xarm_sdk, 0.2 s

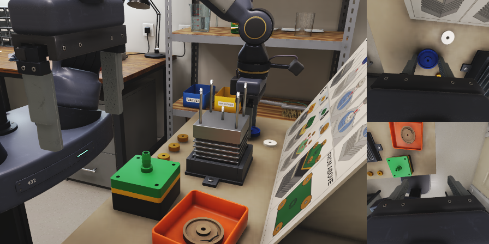R 451 -189 176, 0 0 -100, 10 -99 0, 96. L 514 246 18, 0 0 -100, 10 -99 0, 51. Camera 691 -430 301, -42 83 -37, 89 46 0
right.set_servo_cartesian([450.6, -189.2, 176.4, -179.9, 0.2, 5.8])
right.set_gripper_position(745)
left.set_servo_cartesian([513.7, 245.7, 17.6, -179.8, -0.1, 5.8])
left.set_gripper_position(392)

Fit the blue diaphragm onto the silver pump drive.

right.set_servo_cartesian([450.2, -189.2, 176.6, -179.9, 0.2, 5.8])
left.set_servo_cartesian([513.7, 245.6, 44.8, -179.9, -0.2, 5.8])
left.set_gripper_position(379)
